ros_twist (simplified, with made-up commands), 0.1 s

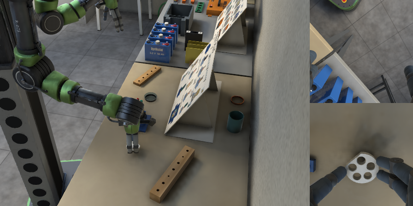R 345 -269 885, 0 0 -100, -2 -100 0, 44, tips 0 -31 145, 12 30 147, -12 30 146. L 272 420 1042, 0 0 -100, -51 86 0, 126, tips 0 75 145, 12 -74 147, -12 -74 147. Base. Camera 353 -1147 1802, 6 77 -64, 100 -9 0

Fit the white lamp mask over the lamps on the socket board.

right_twist: {linear: {x: 0.043, y: 0.105, z: 0.177}, angular: {x: 0.00, y: 0.00, z: -0.81}}
right_gripper: {position: 0.029}
right_thumb: {thumb_x: 0.000, thumb_y: 0.000, thumb_z: 0.000}
right_index: {index_x: 0.000, index_y: 0.000, index_z: 0.000}
right_middle: {middle_x: 0.000, middle_y: 0.000, middle_z: 0.000}
left_twist: {linear: {x: 0.000, y: 0.000, z: 0.000}, angular: {x: 0.00, y: 0.00, z: 0.00}}
left_gripper: {position: 0.126}
left_thumb: {thumb_x: 0.000, thumb_y: 0.000, thumb_z: 0.000}
left_index: {index_x: 0.000, index_y: 0.000, index_z: 0.000}
left_middle: {middle_x: 0.000, middle_y: 0.000, middle_z: 0.000}
cmd_vel: {linear: {x: 0.000, y: 0.000}, angular: {z: 0.00}}
